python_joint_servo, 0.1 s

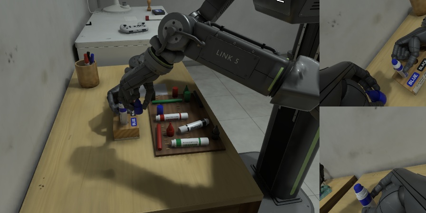R joints 37 5 -50 54 111 -26 -9, 575 118 827, -16 93 -34, 98 18 2, 7, tips 13 25 104, 13 54 105, 6 37 56, -8 34 51, -17 33 46. L joints 33 44 -39 110 38 -72 28, 535 201 895, 0 0 -100, -97 26 0, 15, tips 12 -24 104, 20 -52 105, 5 -52 105, -8 -36 47, -18 -35 43. Torso joints 736. Base. Camera 555 682 1195, -13 -83 -54, -99 16 -1
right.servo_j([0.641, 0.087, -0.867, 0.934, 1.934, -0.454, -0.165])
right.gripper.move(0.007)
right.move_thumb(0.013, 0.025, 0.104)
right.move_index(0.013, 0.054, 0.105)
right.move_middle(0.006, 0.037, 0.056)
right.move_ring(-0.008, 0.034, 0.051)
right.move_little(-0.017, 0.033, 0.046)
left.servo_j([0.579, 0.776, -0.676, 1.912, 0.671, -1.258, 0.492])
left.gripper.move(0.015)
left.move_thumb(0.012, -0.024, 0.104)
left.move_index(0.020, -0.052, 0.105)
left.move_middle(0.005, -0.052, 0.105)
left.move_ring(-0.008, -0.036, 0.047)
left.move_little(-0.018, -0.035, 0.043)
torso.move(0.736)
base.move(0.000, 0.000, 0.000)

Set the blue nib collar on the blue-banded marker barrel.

right.servo_j([0.640, 0.085, -0.865, 0.931, 1.936, -0.456, -0.169])
right.gripper.move(0.000)
right.move_thumb(0.014, 0.036, 0.101)
right.move_index(0.015, 0.043, 0.102)
right.move_middle(0.006, 0.037, 0.054)
right.move_ring(-0.008, 0.034, 0.049)
right.move_little(-0.017, 0.033, 0.044)
left.servo_j([0.660, 0.723, -0.763, 1.880, 0.613, -1.298, 0.606])
left.gripper.move(0.000)
left.move_thumb(0.013, -0.035, 0.101)
left.move_index(0.019, -0.046, 0.103)
left.move_middle(0.005, -0.047, 0.103)
left.move_little(-0.018, -0.034, 0.043)
